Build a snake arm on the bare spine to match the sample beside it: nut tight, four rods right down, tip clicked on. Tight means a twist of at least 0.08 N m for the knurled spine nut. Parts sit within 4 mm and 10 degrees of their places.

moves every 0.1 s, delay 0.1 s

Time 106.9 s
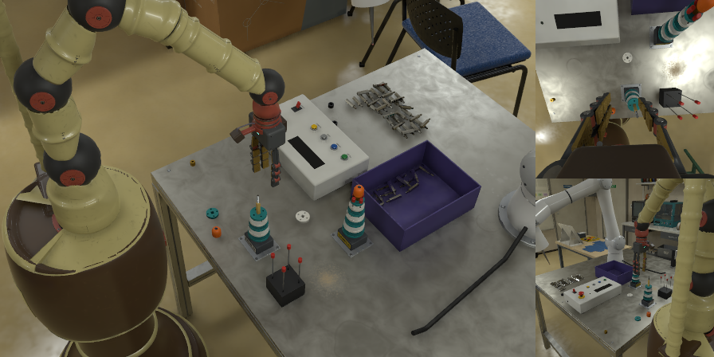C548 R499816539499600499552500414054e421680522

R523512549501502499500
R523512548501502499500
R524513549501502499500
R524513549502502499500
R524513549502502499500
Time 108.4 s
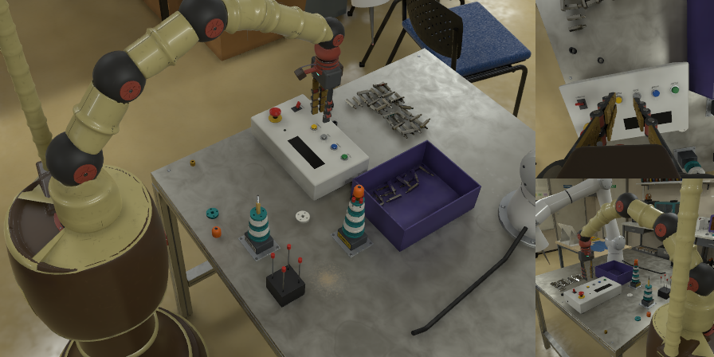C548 R540838618498600499542499409035e462720565

R522520545
R519529539501502499500
R513540526
R507546514
R503541504
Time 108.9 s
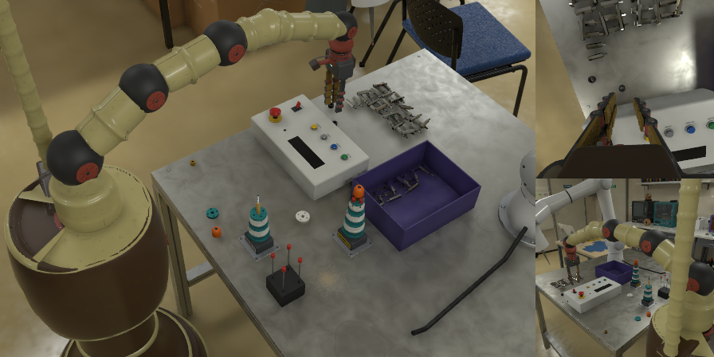C548 R551852640498600498539499408035e471749579

R500530500
R499516498
R498505498501500499500
hold
hold
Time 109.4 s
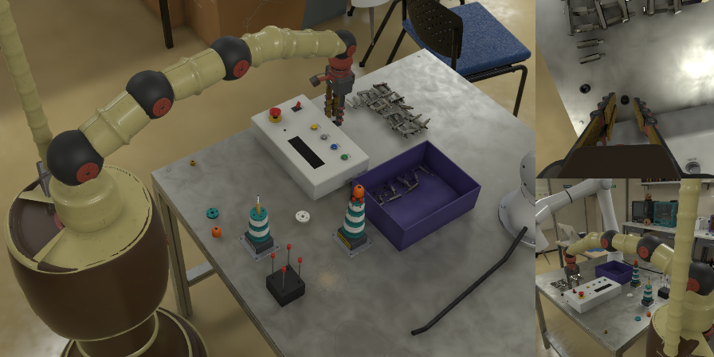C548 R552867641499600499539500408035e473760581

hold
hold
R499498497
hold
R499497497
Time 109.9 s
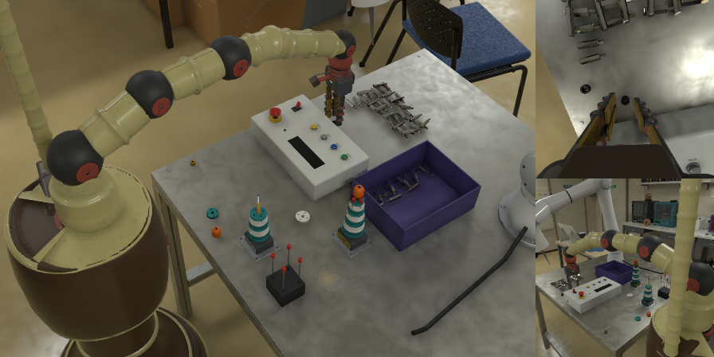C548 R552867641500600499539500408035e473759581

hold
hold
hold
R498502498
R498505498500500500478
R499507498
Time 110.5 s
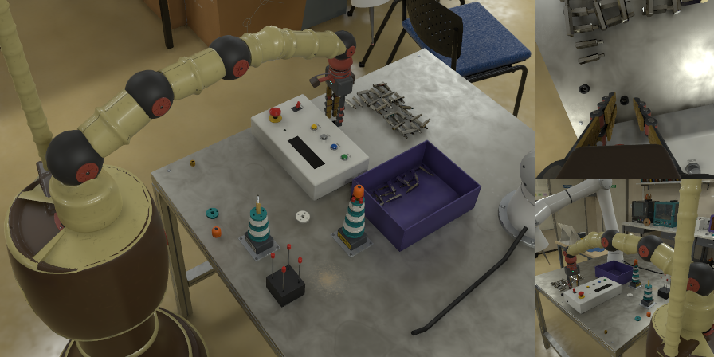C548 R552867641500600499539500408035e473759581

R499505499
R499502498
hold
hold
hold
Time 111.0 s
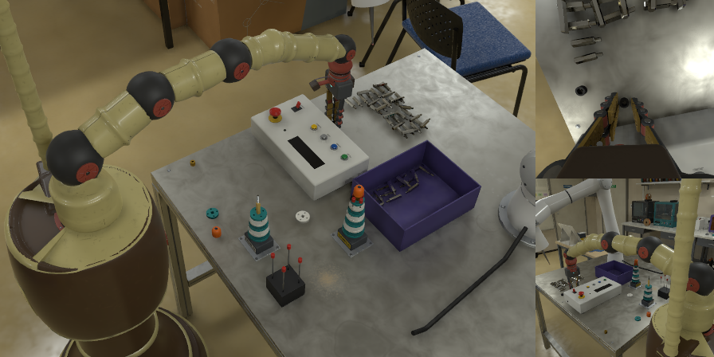C548 R552870641499600499539500408022e473762581

hold
hold
R498481498
R497463497
R496447493
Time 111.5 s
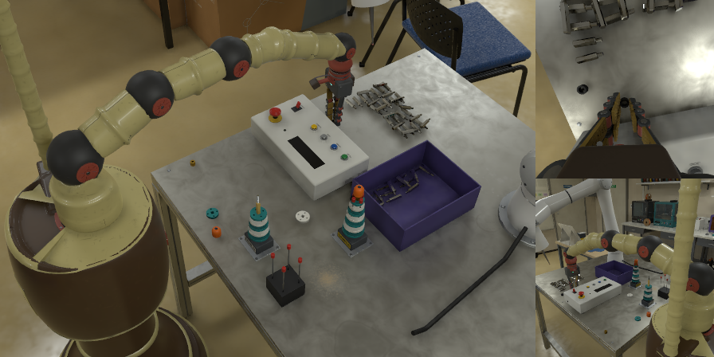C548 R552866641500600499539500408017e473760581

R493446487
R491446481
R488449476
R484454470
R481459464
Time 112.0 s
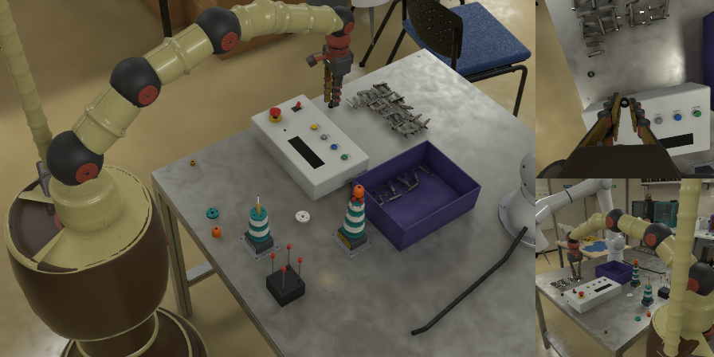C548 R547839632500600500539500408017e467735574

R479465459
R478470455
R476476453
R475481451
R475485450
